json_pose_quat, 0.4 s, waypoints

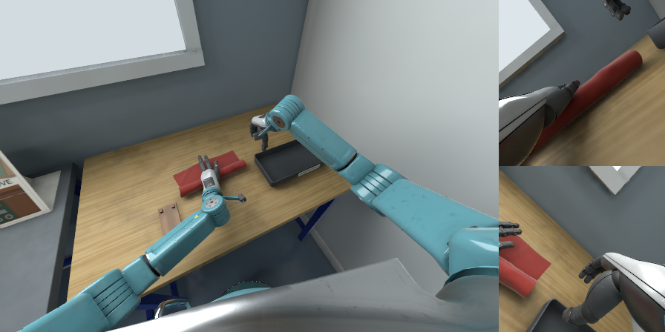R 592 -147 952, 5 1 -100, 97 23 5, 64, tips 15 7 124, 21 86 126, 4 86 125. L 534 49 821, 48 1 -88, -85 -25 -47, 29, tips 54 -104 75, 26 -143 97, 4 -154 102. Base. Head -12 52. Camera 124 -15 1409, 61 -12 -78, -20 -98 0
{"right": {"position": [0.592, -0.147, 0.952], "rotation": [0.017, 0.622, 0.783, 0.021], "gripper": 0.064, "thumb": [0.015, 0.007, 0.124], "index": [0.021, 0.086, 0.126], "middle": [0.004, 0.086, 0.125]}, "left": {"position": [0.534, 0.049, 0.821], "rotation": [0.159, -0.766, 0.592, -0.193], "gripper": 0.029, "thumb": [0.054, -0.104, 0.075], "index": [0.026, -0.143, 0.097], "middle": [0.004, -0.154, 0.102]}, "base": [0.000, 0.000, 0.000], "head": [-0.202, 0.900]}

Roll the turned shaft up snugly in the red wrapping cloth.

{"right": {"gripper": 0.063, "index": [0.021, 0.086, 0.125]}, "left": {"position": [0.575, 0.057, 0.826], "rotation": [0.159, -0.766, 0.593, -0.190], "gripper": 0.031, "thumb": [0.055, -0.103, 0.076], "middle": [0.004, -0.153, 0.102]}}
